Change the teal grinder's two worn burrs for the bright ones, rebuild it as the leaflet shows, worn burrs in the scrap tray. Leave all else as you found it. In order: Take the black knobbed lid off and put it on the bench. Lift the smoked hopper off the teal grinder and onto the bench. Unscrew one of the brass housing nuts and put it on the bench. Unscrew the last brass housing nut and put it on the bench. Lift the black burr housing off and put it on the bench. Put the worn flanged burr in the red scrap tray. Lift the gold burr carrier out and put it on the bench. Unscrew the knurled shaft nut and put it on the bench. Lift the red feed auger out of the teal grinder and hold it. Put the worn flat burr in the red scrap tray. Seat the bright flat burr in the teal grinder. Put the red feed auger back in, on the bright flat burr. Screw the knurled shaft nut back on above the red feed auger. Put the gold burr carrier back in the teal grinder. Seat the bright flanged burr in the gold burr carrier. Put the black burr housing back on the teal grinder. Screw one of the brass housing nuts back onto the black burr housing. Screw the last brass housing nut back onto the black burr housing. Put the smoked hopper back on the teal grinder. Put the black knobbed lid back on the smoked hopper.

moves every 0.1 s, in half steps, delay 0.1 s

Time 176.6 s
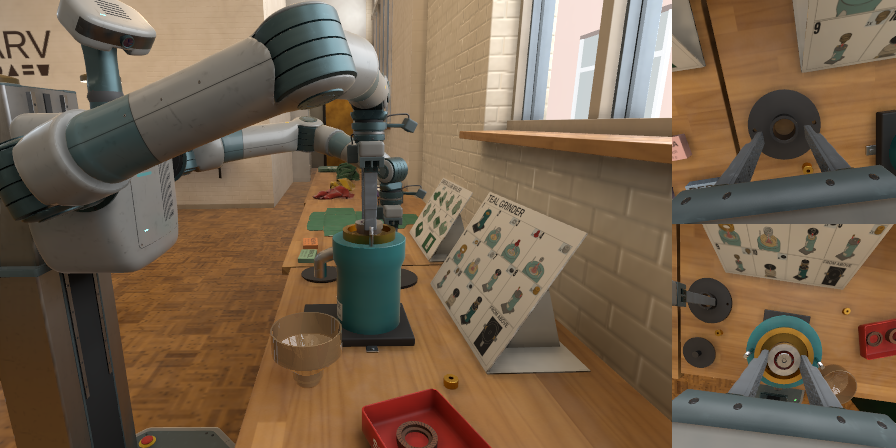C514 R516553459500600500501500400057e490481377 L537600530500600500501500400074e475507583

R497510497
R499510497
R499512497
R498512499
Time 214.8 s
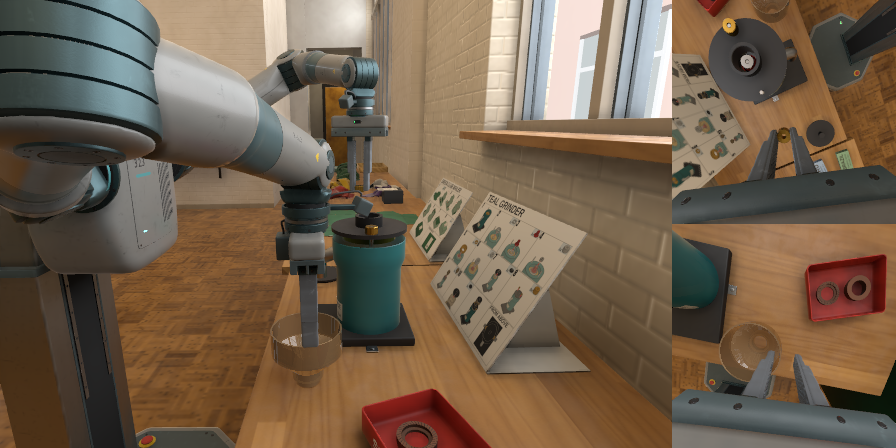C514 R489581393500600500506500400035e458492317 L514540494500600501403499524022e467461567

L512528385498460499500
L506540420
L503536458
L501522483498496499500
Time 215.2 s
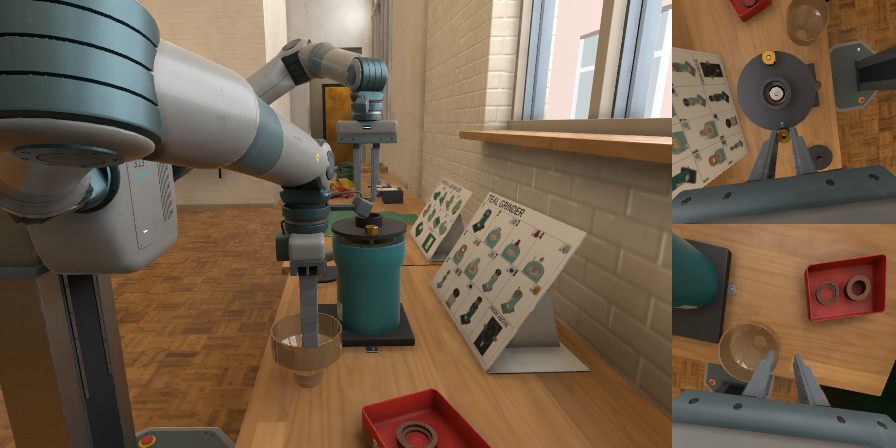C514 R489581393500600500506500400035e458492317 L516544476499600500400499504022e474458549

hold
hold
hold
hold
hold
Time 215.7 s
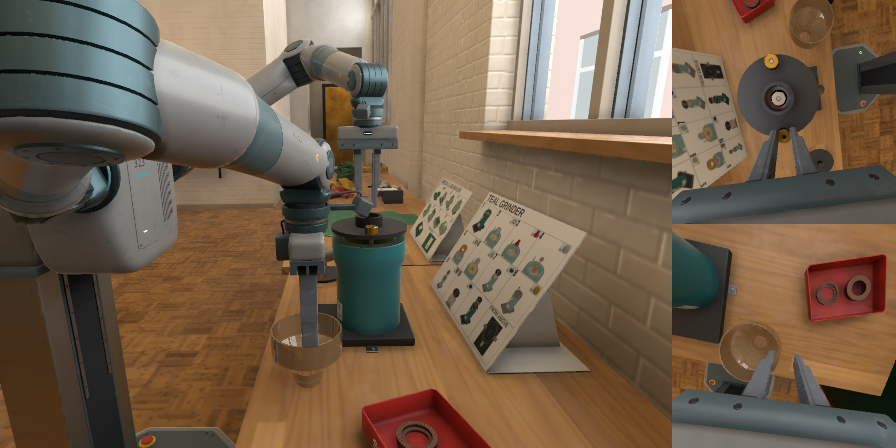C514 R489581393500600500506500400035e458492317 L516546474500600500400500503022e476459547

R498498504
L498498506
R498498506
R498498504
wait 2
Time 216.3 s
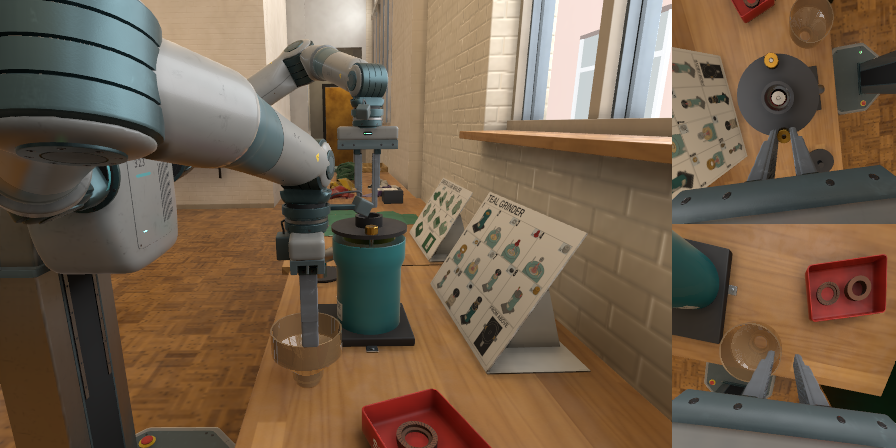C514 R489581394500600500506500400035e458492317 L516546475500600500400500503022e476459547

L497500501
L497502501
L495506502
L495510502
L497512503
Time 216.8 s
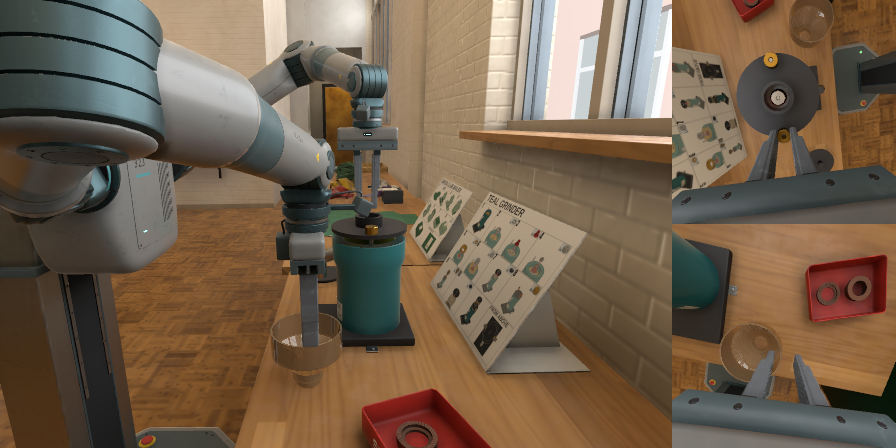C514 R489581394500600500506500400035e458492317 L516547475500600500400500503022e476459547

L497514501
L497514501
L497514501
L497512501
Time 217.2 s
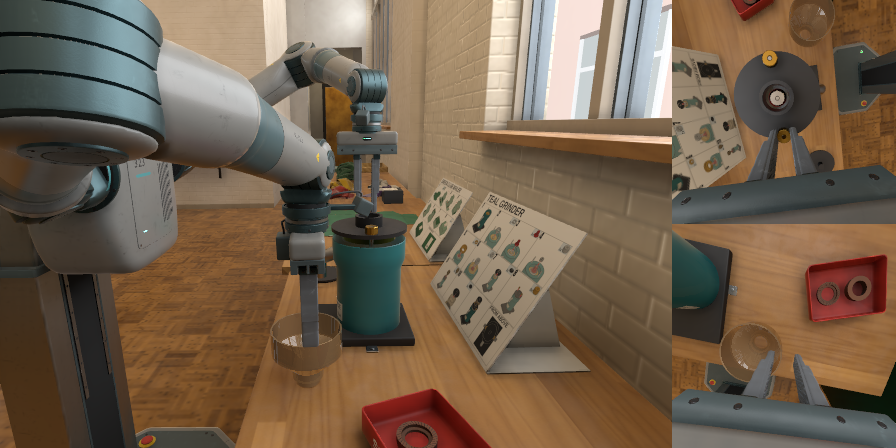C514 R489581394500600500506500400035e458492317 L516549475500600500400500503022e476460547

L499512502
L499512502
hold
L497498501
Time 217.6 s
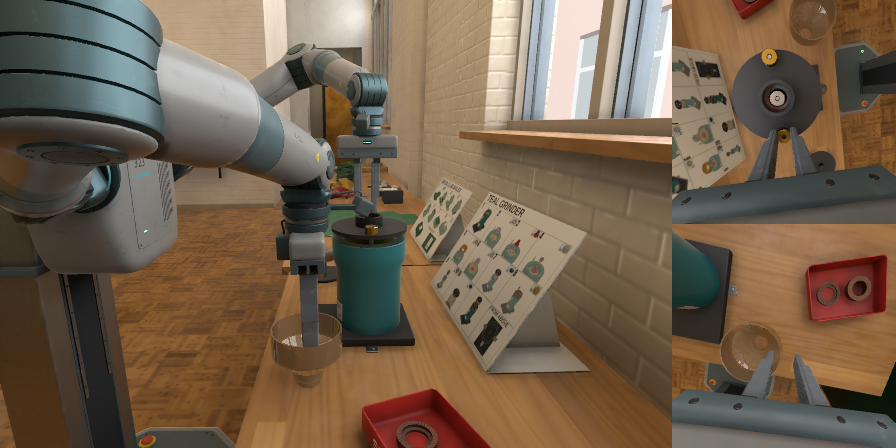C514 R489581394500600500506500400035e458492317 L516551475500600500400500503022e477461547

hold
hold
hold
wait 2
L497498501500546500500
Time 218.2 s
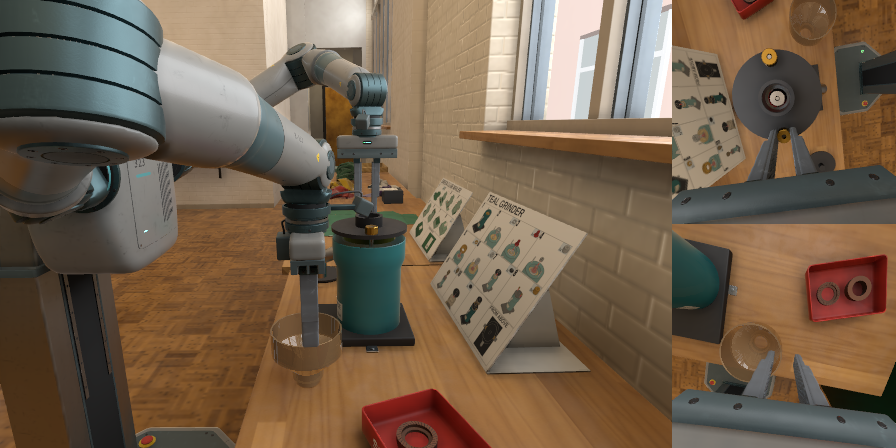C514 R489581394500600500506500400035e458492317 L516551475500600500400500503022e477461547

L497500501500592500500
L497500501500632500500
L497500501500648500500
L497500501500652500500
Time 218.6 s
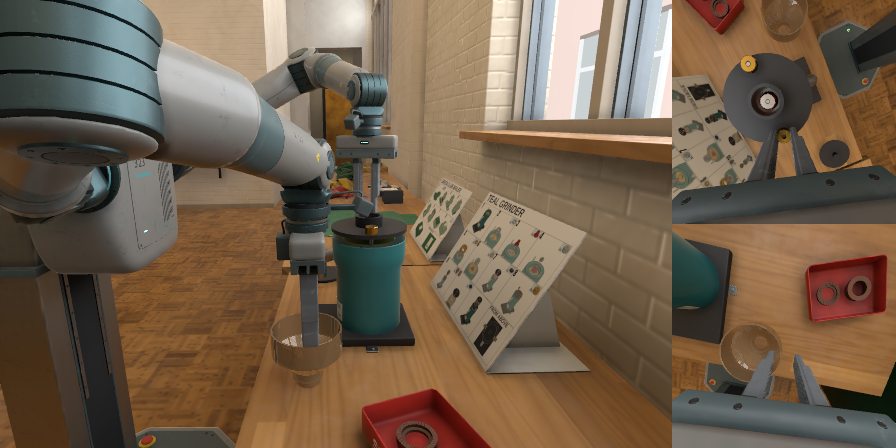C514 R489581394500600500506500400035e458492317 L516551475500600500407500538022e479464549

L497500501500654500500e520548515
L497500501498654499500
L497500503500656500500
L497500503500656500500
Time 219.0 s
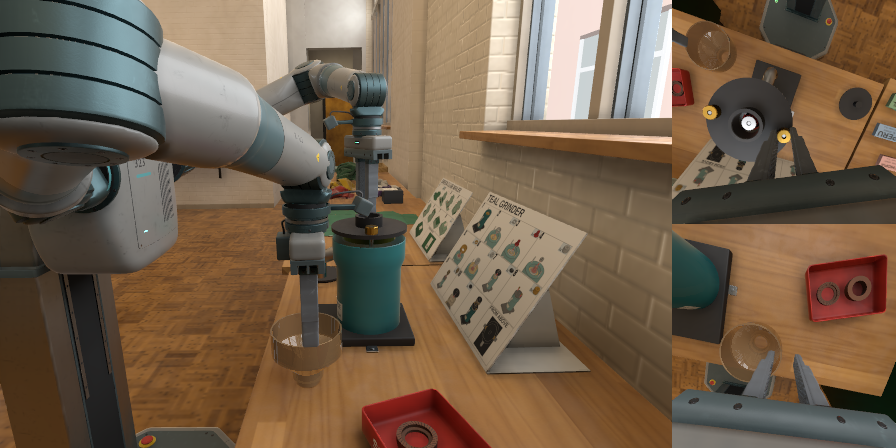C514 R489581394500600500506500400035e458492317 L516551475500600500464500593022e482472552

L497500503500656500500e518546510
L497500503500654500500
L497500503500654500500e515540506
L497500503500654500500
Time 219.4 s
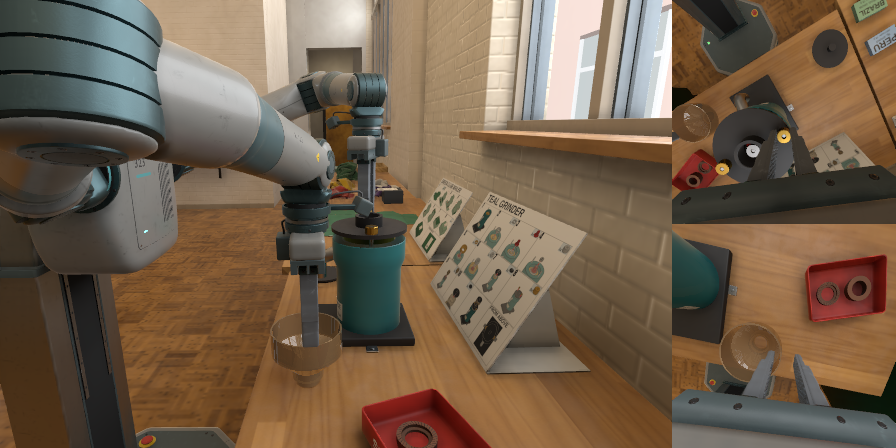C514 R489581394500600500506500400035e458492317 L516551475500600500545500589022e484478554

L497500503500656500500
L497500503500656500500e512536503
L497500503500656500500
L497500503500654500500
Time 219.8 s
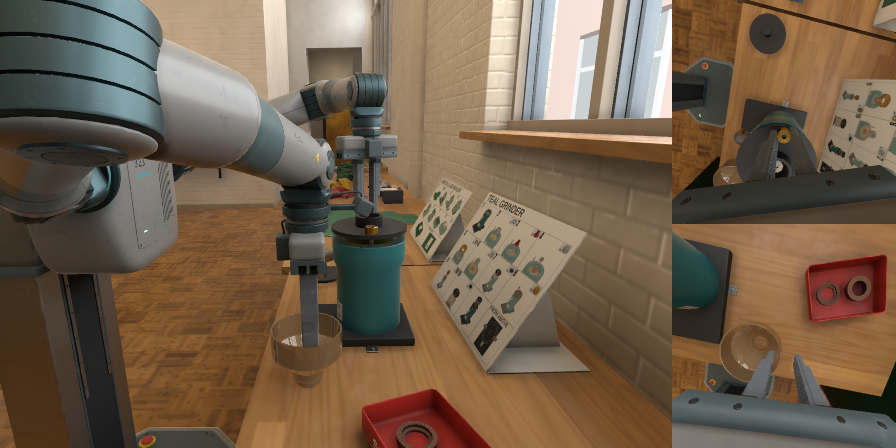C514 R489581393500600500506500400035e458492317 L516551475500600500596500527022e486484554

L497500503500654500500
L497500503500654500500e511534500
L497500503500656500500
L498500504500656500500
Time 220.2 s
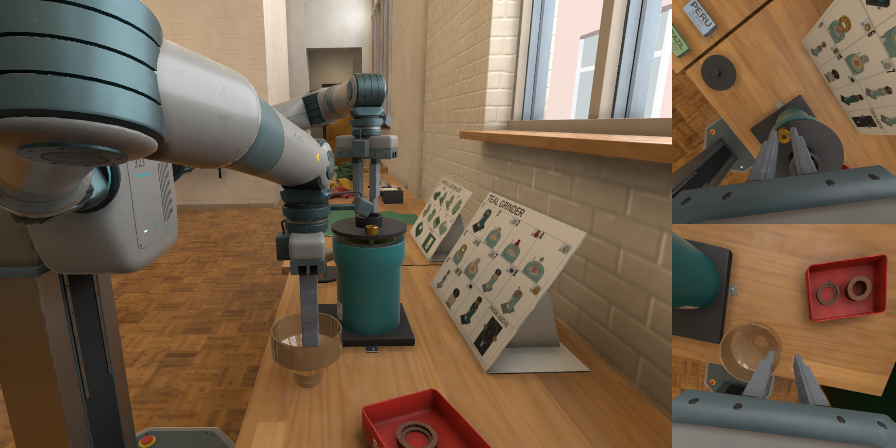C514 R489581394500600500506500400035e458492317 L516551475500600500585500447022e487489555

L498500504500656500500e508528497
L498500504500654500500
L498500504500654500500
L498500504500654500500
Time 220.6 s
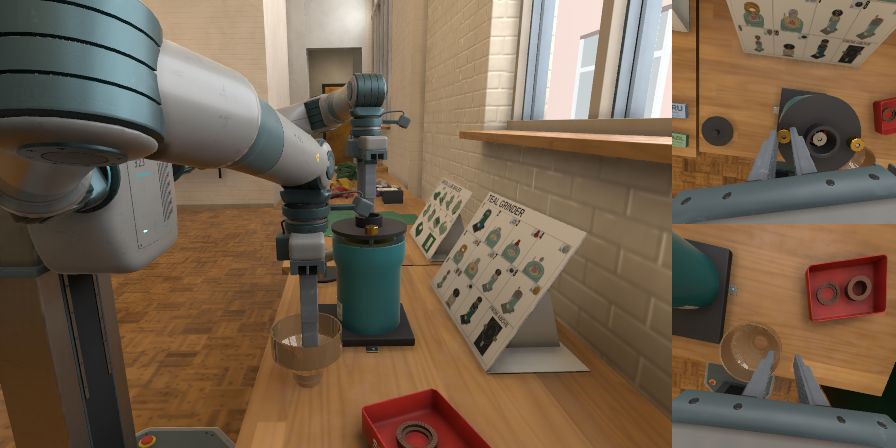C514 R489581394500600500506500400035e458492317 L516551475500600500518500402022e488493555

L499500502500656500500e508528497
L497500501500656500500
L497500501500640500500
L497500501500564500500
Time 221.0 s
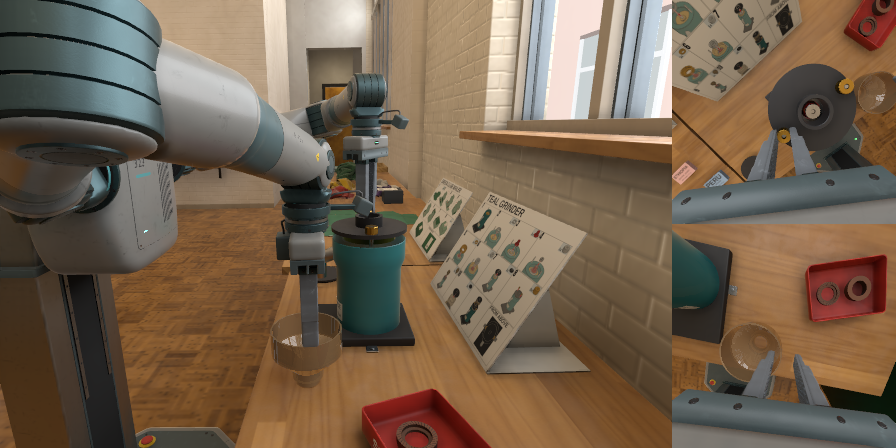C514 R489581394500600500506500400035e458492317 L516551475500600500439500421022e490497555

L497500501500474500510e499498502
L497500501500400500500
L497498501500364500500
L497498501500350500500e496478500
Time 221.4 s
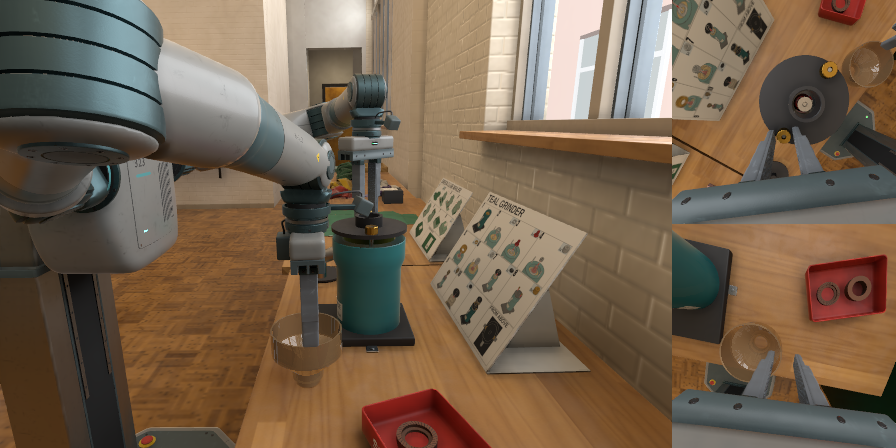C514 R489581394500600500506500400035e458492317 L516551475500600500431500428032e490498554

L497498501500346500500
L499498502500346500500
L499498502500346500500e493474501
L499498502500346500500
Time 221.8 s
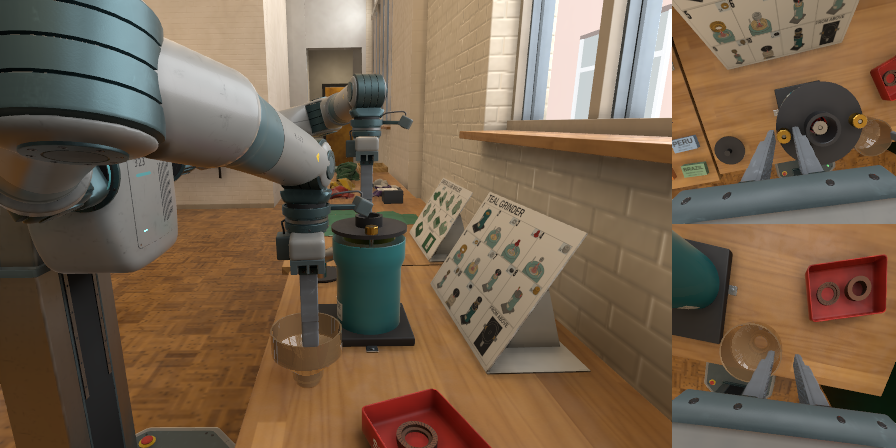C514 R489581394500600500506500400035e458491317 L516551475500600500505500400032e489494555

L497498501500344500500
L497498501500344500500
L497498501500344500500e492472499
L497498503500346500500
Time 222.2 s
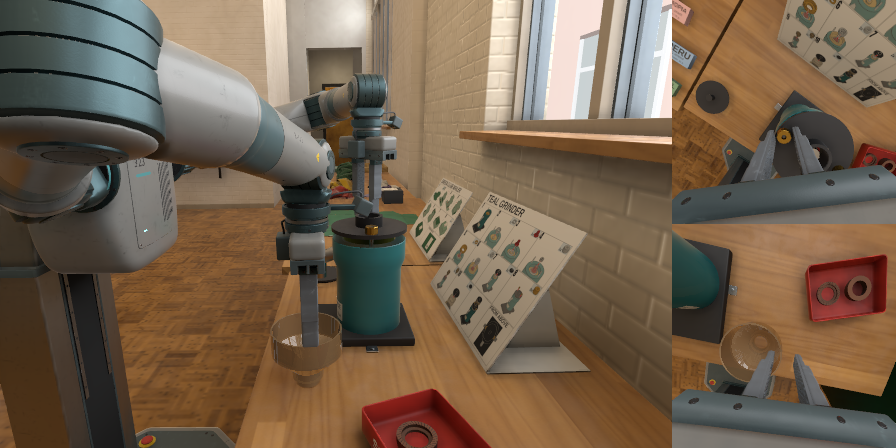C514 R489581394500600500506500400035e458492317 L516552475499600500577501436032e488490555

L497498501500346500500
L497498501500346500500e490468498
L499498502501344498500
L499498502501344498500
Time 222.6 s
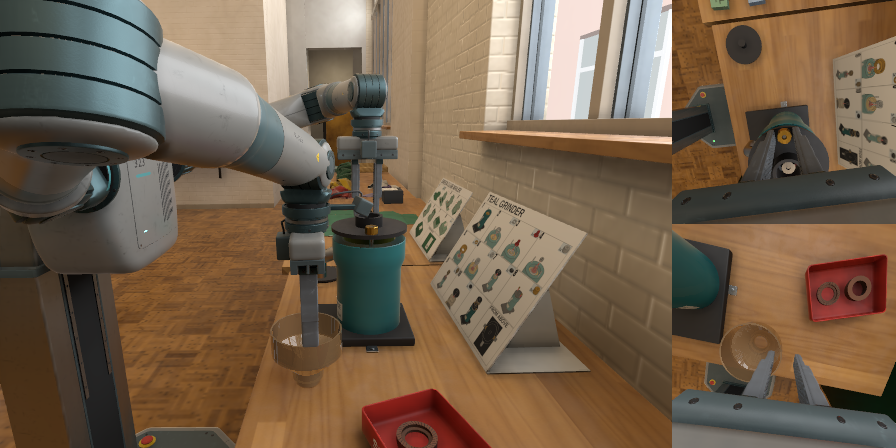C514 R489581394500600500506500400035e458492317 L516552475499600500599501513032e486485554

L497498501500344500500
L497498501500346500500e487464494
L497498503500346500500
L497496503501346498500
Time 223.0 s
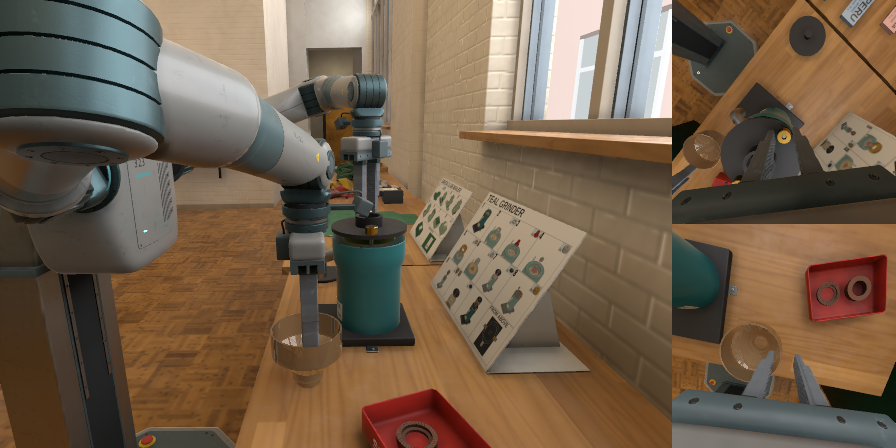C514 R489581394500600500506500400035e458492317 L516552475499600500556500583032e485480554

L497498503501344498500
L497498501500344500500
L499498502500344500500e487460486
L499498502500346500500
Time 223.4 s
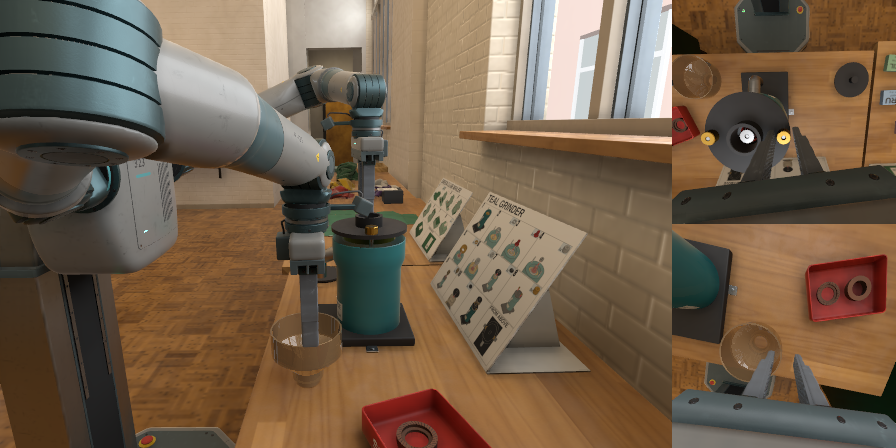C514 R489581394500600500506500400035e458492317 L516552475500600500477500597032e482474552

L499498502500346500500
L497498501500346500500
L497498501500352500500e482454477
L497498501500392500500
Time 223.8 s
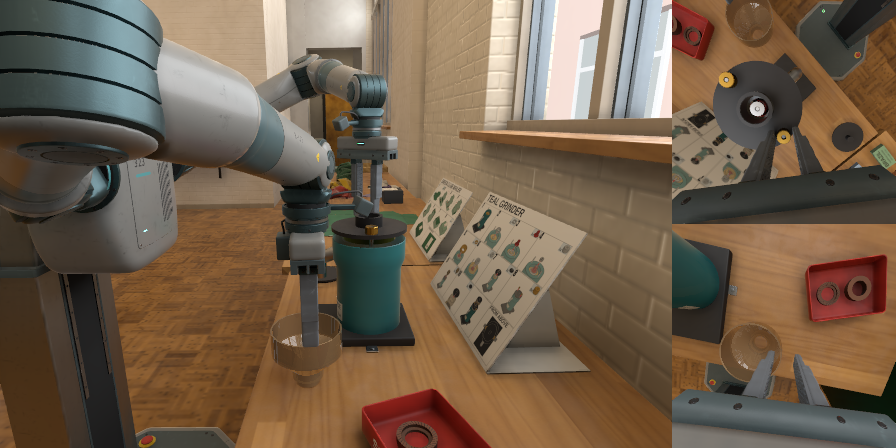C514 R489581394500600500506500400035e458492317 L516552475500600500413500549032e480467550

L497498501500436500500
hold
L498498504
hold
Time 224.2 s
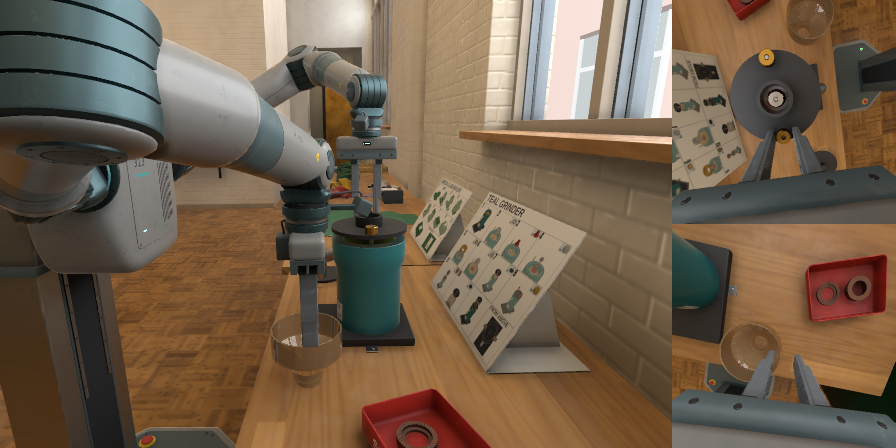C514 R489581394500600500506500400035e458492317 L516552475500600500400500504032e478462548

hold
L497498501500546500482
L497498501500592500500
L497500501500632500500
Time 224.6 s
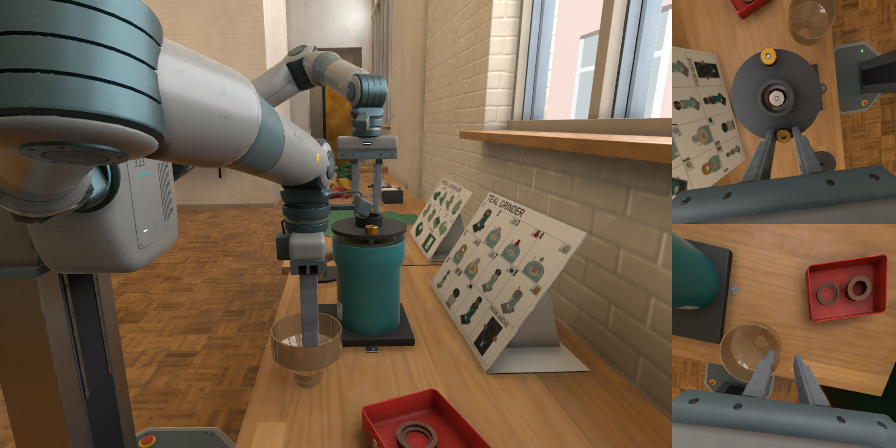C514 R489581394500600500506500400035e458492317 L516551475500600500400500507026e478462548

L497500501500648500500
L497500501498654499500
L497500501498654499500e520548515
L497500501498656499500
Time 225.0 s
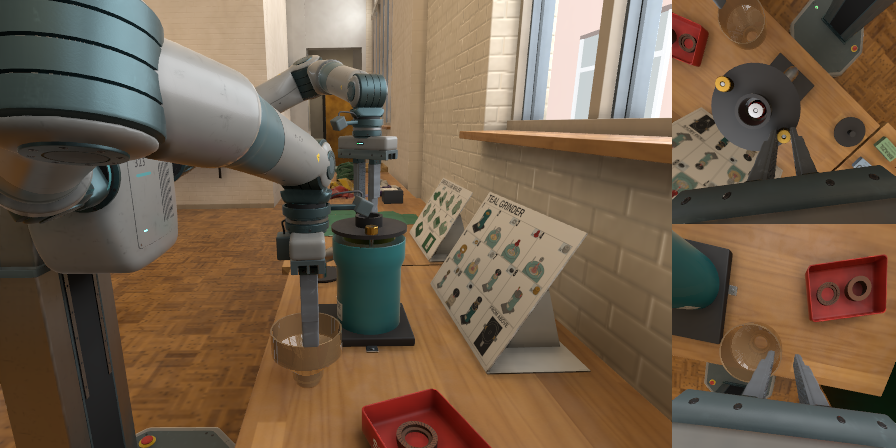C514 R489581394500600500506500400035e458492317 L516551475500600500430500571022e481469551

L497500501500654500500
L497500503500654500500
L497500503500654500500
L497500503499656502500e514542508
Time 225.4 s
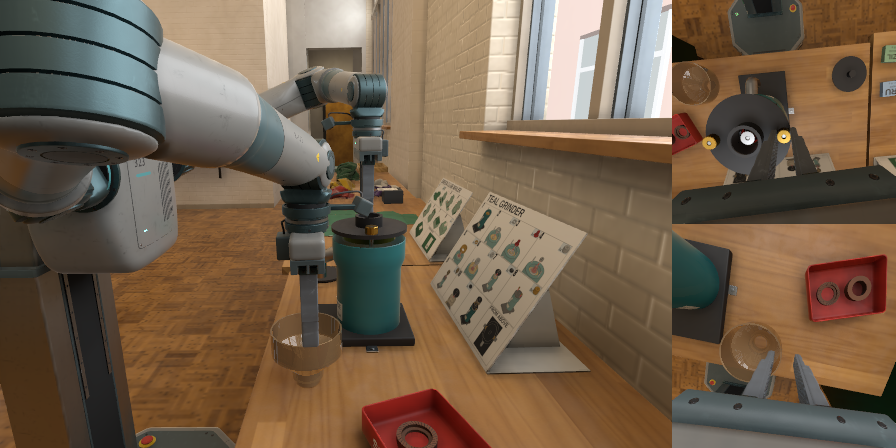C514 R489581394500600500506500400035e458492317 L516551475500600500505500600022e483476553

L497500503499656502500
L497500503499656502500
L497500503499654502500
L497500503499654502500e512538503
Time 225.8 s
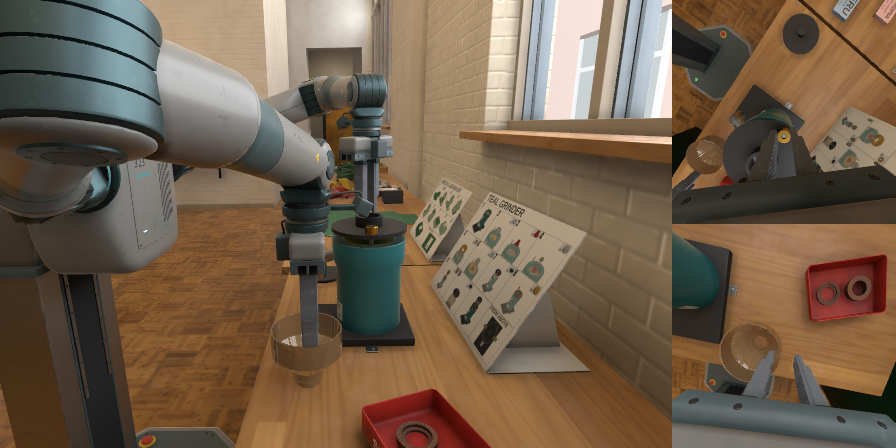C514 R489581393500600500506500400035e458492317 L516551475500600500578500563022e485482554

L497500503500654500500
L497500503500656500500
L497500503500656500500
L497500503500656500500e510534502
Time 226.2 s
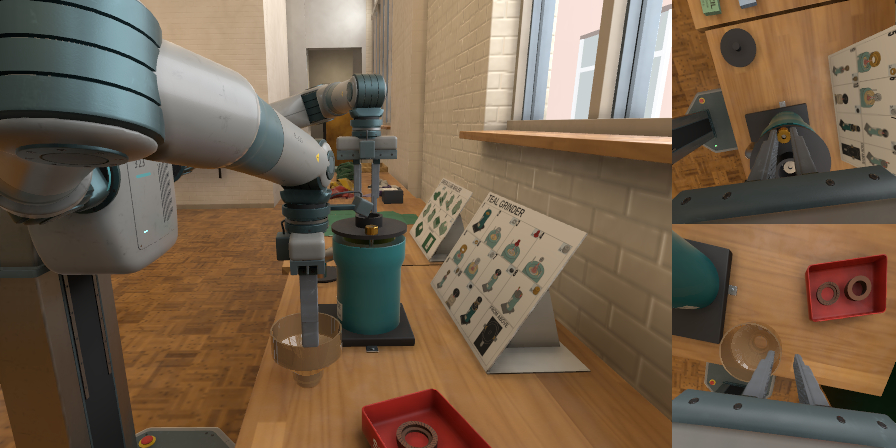C514 R489581393500600500506500400035e458492317 L516552475500600500599500486022e487487555

L497500503500656500500
L498500504500654500500
L498500504500654500500e508526497
L498500504500654500500
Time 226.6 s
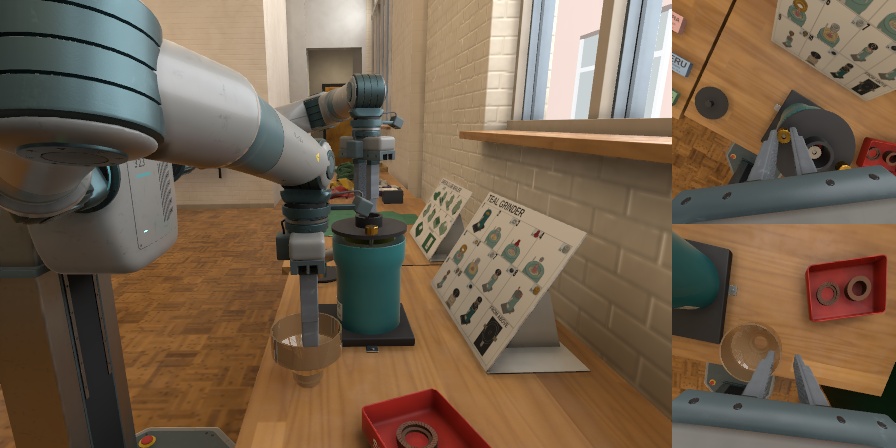C514 R489581394500600500506500400035e458492317 L516552475500600500556500417022e488492555

L498500504500656500500
L498500504500656500500
L499500502500656500500
L499500502500654500500e508522492
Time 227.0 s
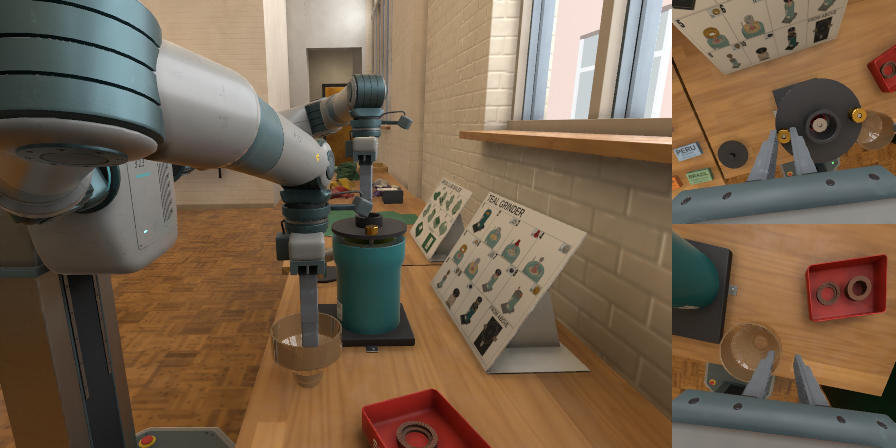C514 R489581394500600500506500400035e458492317 L516552475500600500476500403022e489496555

L497500501500640500500
L497500501500562500500
L497500501500474500510
L497500501500400500500
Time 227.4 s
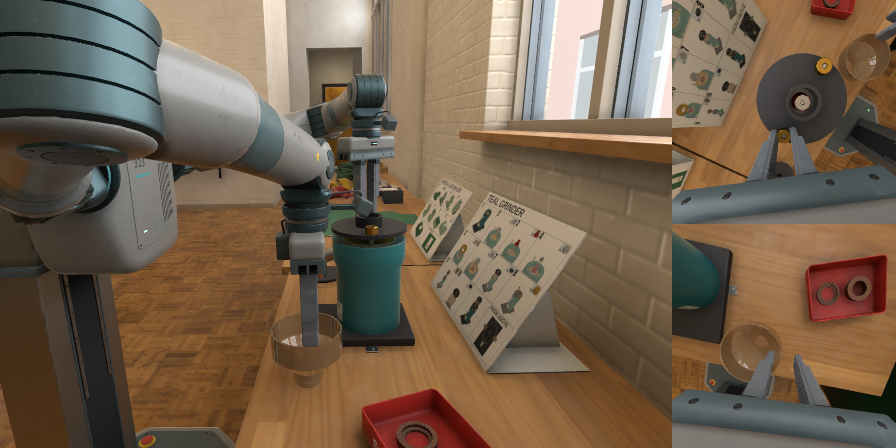C514 R489581394500600500506500400035e458492317 L516552475500600500418500443022e490499555

L497498501500364500500
L497496501500352500500e496478500
L497496501500348500500
L497498501500346500500
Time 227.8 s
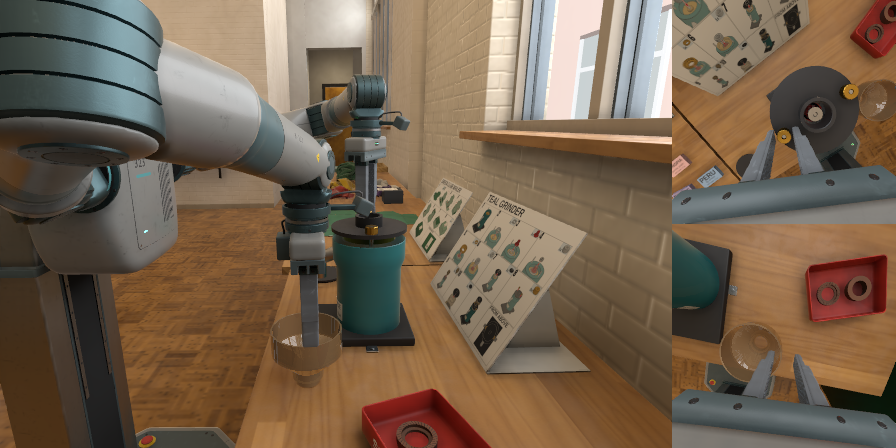C514 R489581394500600500506500400035e458492317 L516552475500600500464500407032e489497555

L499498502500344500500e494474499
L499498502500344500500
L499498502500344500500
L497498501500346500500e492470499
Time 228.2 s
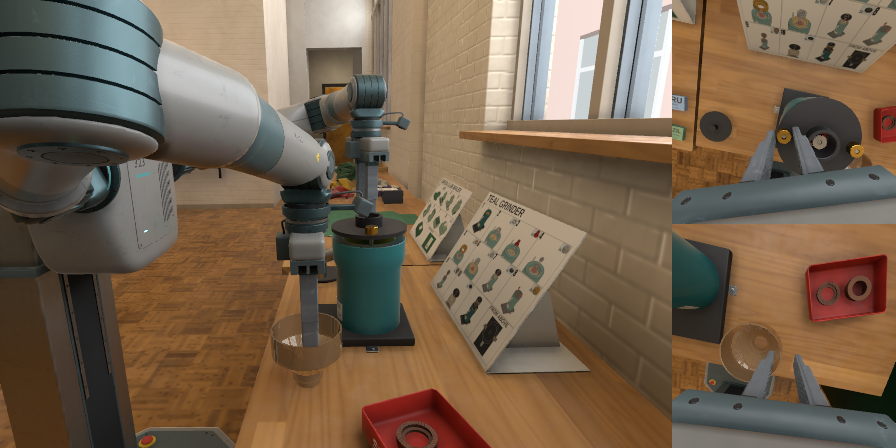C514 R489581394500600500506500400035e458492317 L516552475500600500544500410032e488493555

L497498501498346499500
L497498503500346500500
L497498503500344500500
L497498501500344500500
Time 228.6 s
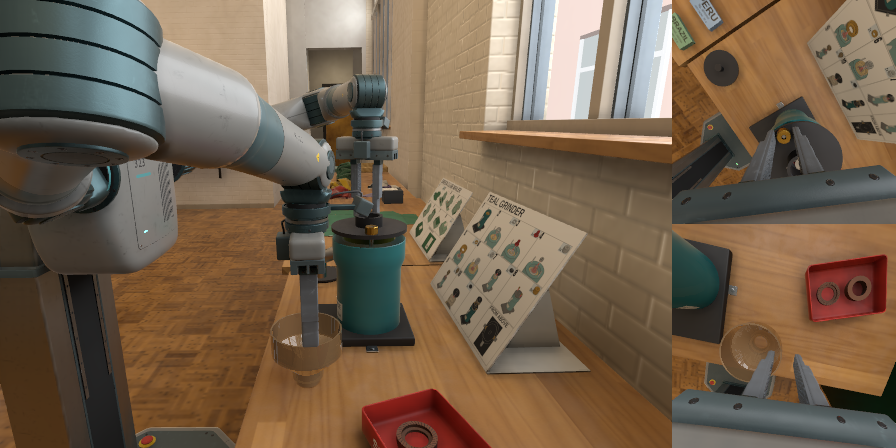C514 R489581394500600500506500400035e458492317 L516552475500600500596500472032e487488555

L497498501500344500500e491468496
L497498501500346500500
L497498501500346500500
L499498502501346498500
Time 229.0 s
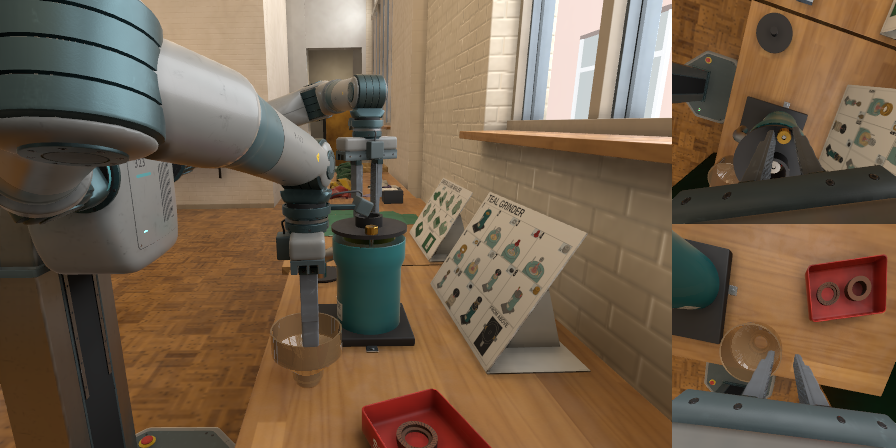C514 R489581394500600500506500400035e458492317 L516552475499600500585501553032e486483554

L499498502501344498500e488462493
L499498502500344500500
L497498501500344500500
L497498501500346500500
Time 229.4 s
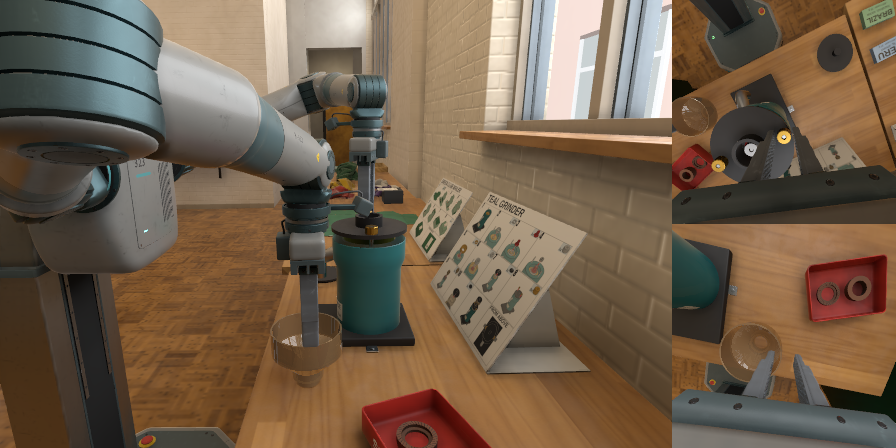C514 R489581394500600500506500400035e458492317 L516552475500600500518500598032e484477553

L497498503500346500500e485458485
L497498501500346500500
L497498501500344500500
L497496501500344500500
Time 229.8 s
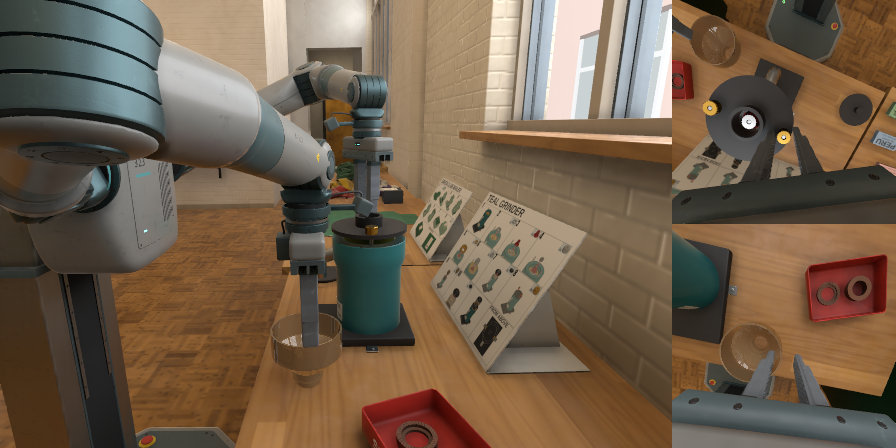C514 R489581394500600500506500400035e458492317 L516552475499600500440500580032e481471552

L498496504500352500500
L498498504500392500500
L499498502500436500500
hold
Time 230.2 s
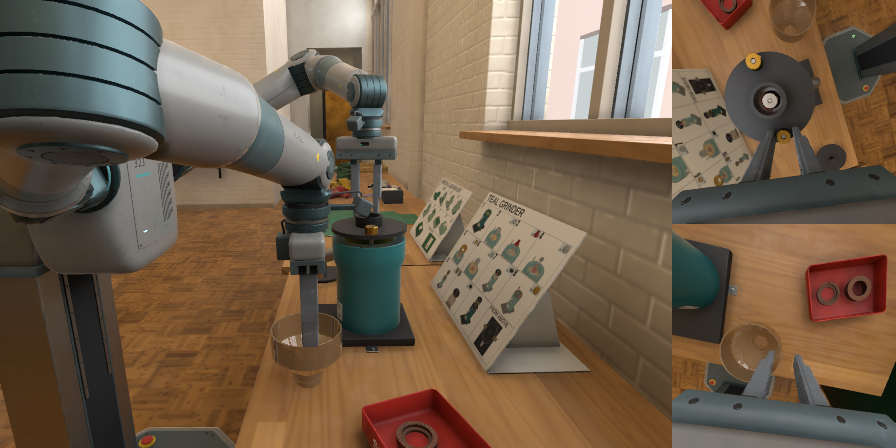C514 R489581394500600500506500400035e458492317 L516552475500600499401500515032e478464549

hold
hold
hold
L497498503500546500482
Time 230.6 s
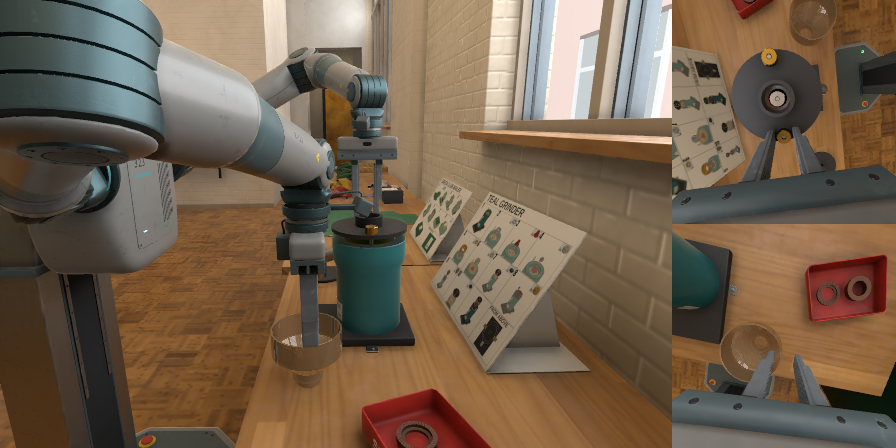C514 R489581394500600500506500400035e458492317 L516552475500600500400500503032e478463549

L497498503500594500500
L497500503500632500500e518540514
L497500503500648500500
L497500503500652500500
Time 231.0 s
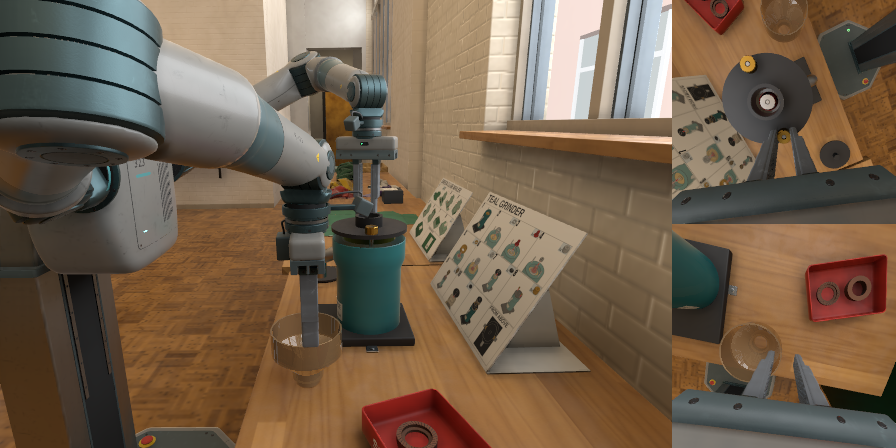C514 R489581394500600500506500400035e458492317 L516552475500600500407500538022e479467550

L497500503500654500500
L497500503500654500500
L497500503498654499500
L497500501498656499500e516542509
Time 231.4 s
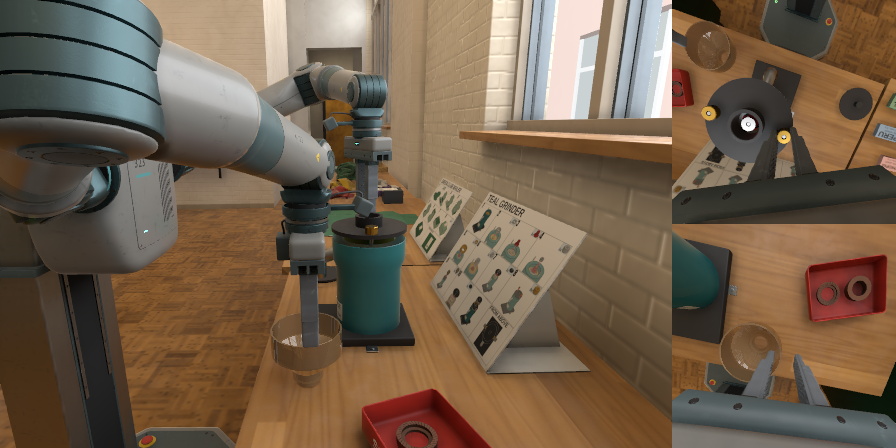C514 R489581394500600500506500400035e458492317 L516552475500600500465500594022e482473552

L497500501500656500500
L497500501500656500500
L497500503500654500500
L497500503500654500500
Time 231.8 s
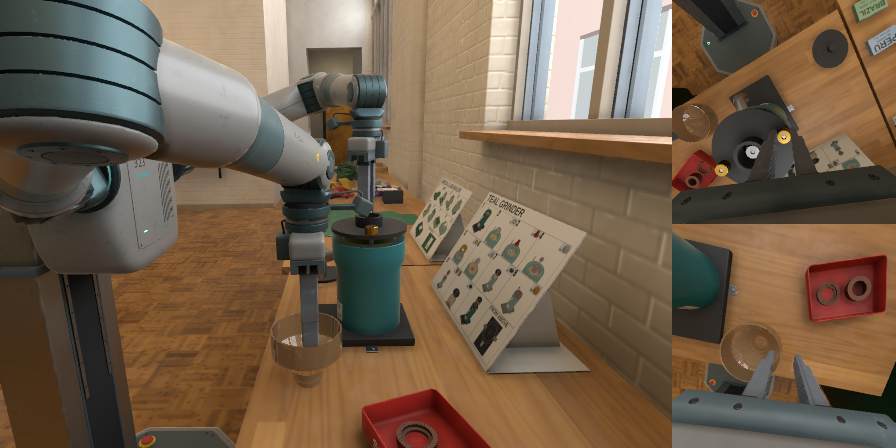C514 R489581394500600500506500400035e458492317 L516552475500600500545500589022e484479554

L497500503500654500500e513540506
L497500503499656502500
L497500503499656502500
L497500501499656502500e511534500
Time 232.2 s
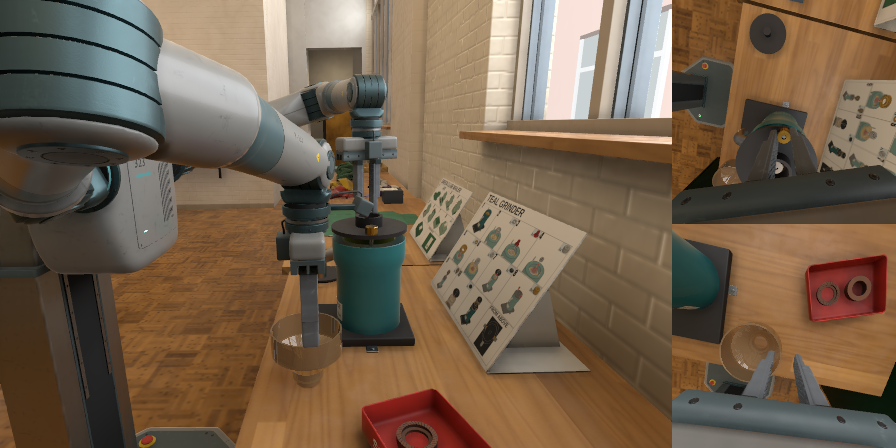C514 R489581394500600500506500400035e458492317 L516552475500600500596500527022e486485555

L497500501499654502500
L497500501500654500500
L497500503500654500500
L497500503500656500500e510532498
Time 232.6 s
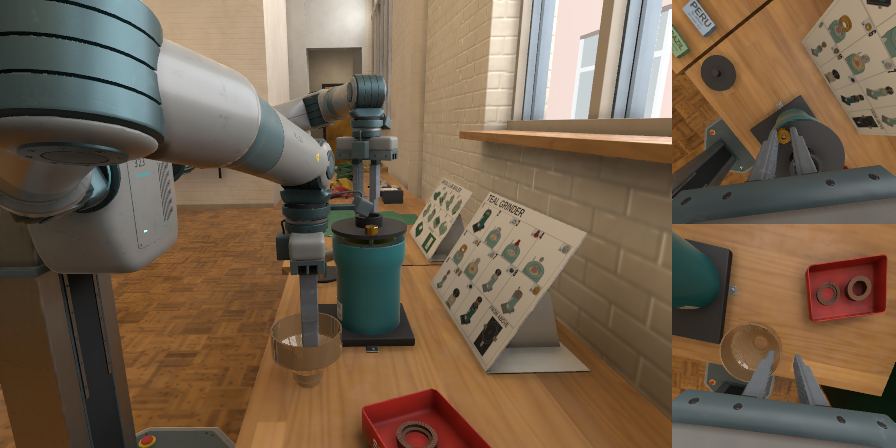C514 R489581394500600500506500400035e458492317 L516552475500600500585500447022e488490555

L497500503500656500500
L497500503500656500500
L497500503500656500500e507522494
L497500503500656500500
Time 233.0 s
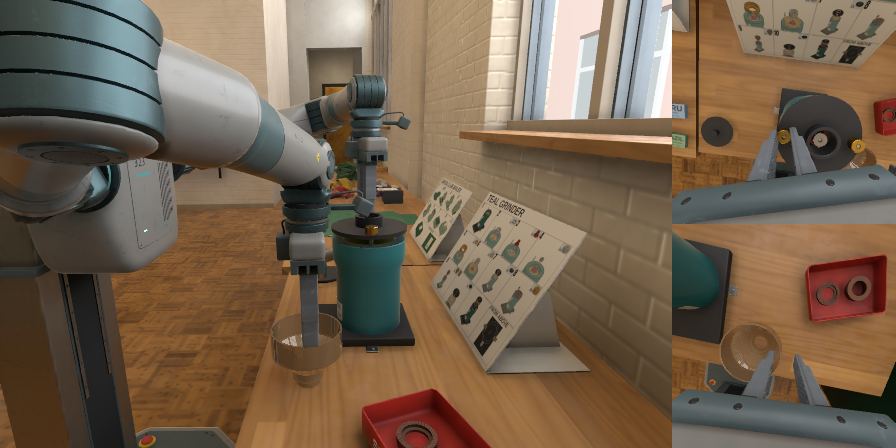C514 R489581394500600500506500400035e458492317 L516552475500600500518500402022e489495555

L497500503500654500500
L497500503500654500500
L497500503500640500500
L497500503500564500500
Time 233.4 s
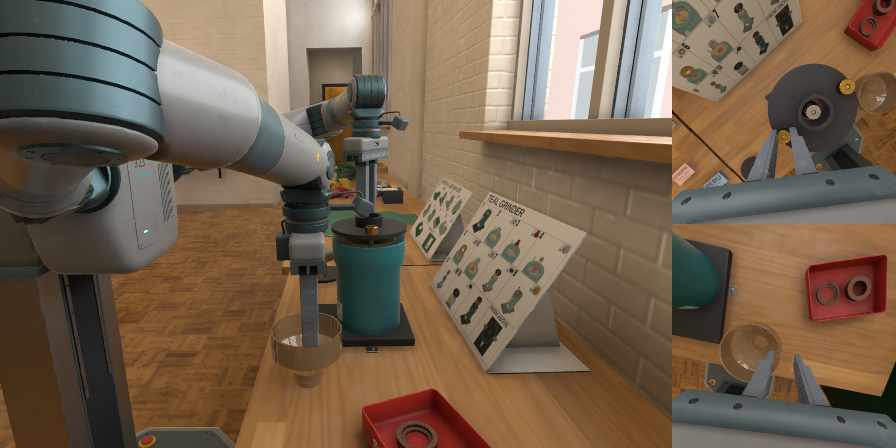C514 R489581393500600500506500400035e458492317 L516552475500600500439500420022e490498555

L497500503500474500510e500498500
L497500503500402500500
L497500503500364500500
L497498501500350500500e496478500
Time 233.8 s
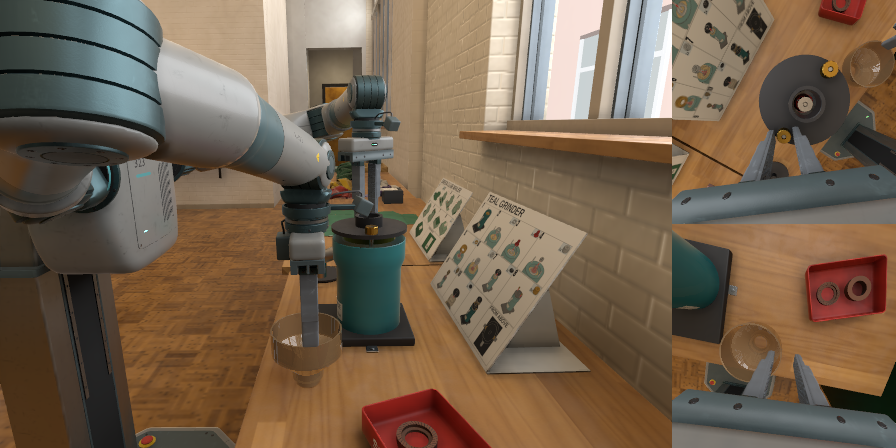C514 R489581394500600500506500400035e458492317 L516552475500600500431500428032e490499555

L498496499500346500500
L500496500500346500500
L499498502500346500500e494474499
L497498501500346500500
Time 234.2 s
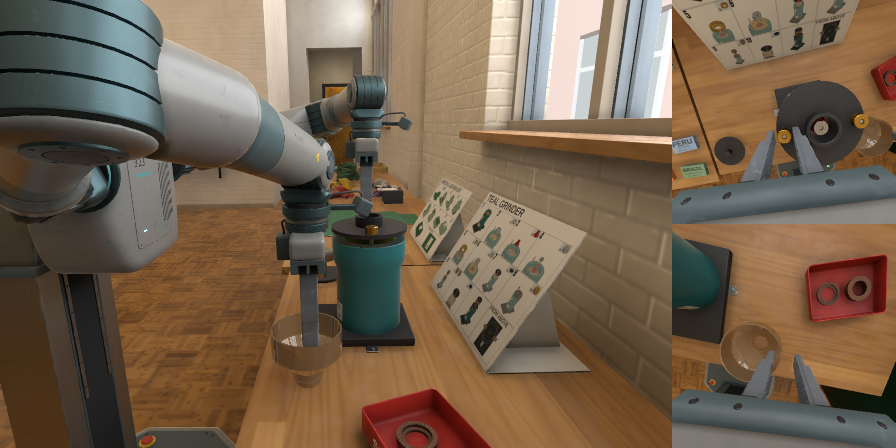C514 R489581394500600500506500400035e458492317 L516552475500600500504500400032e489495555

L497498501500346500500
L497498501500346500500
L497498501498344499500e492470499
L497498501498344499500
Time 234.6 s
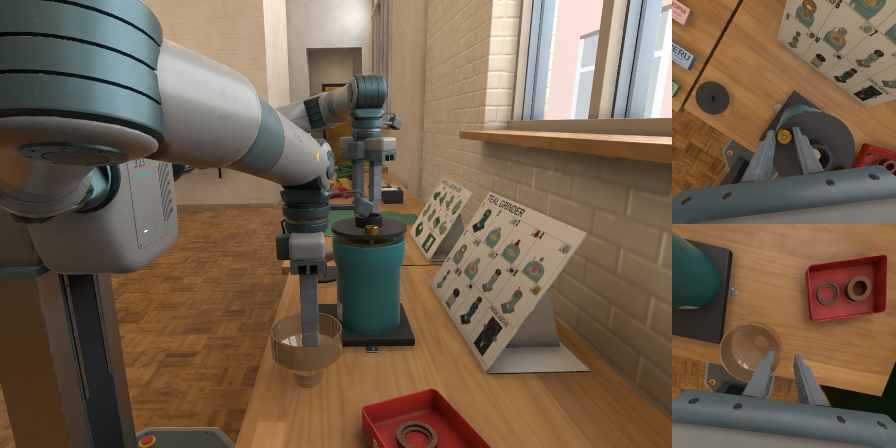C514 R489581394500600500506500400035e458492317 L516552475500600500576500435032e488491555

L499496502498344499500
L497498503500346500500
L497498501500346500500e492470494
L497498501500346500500
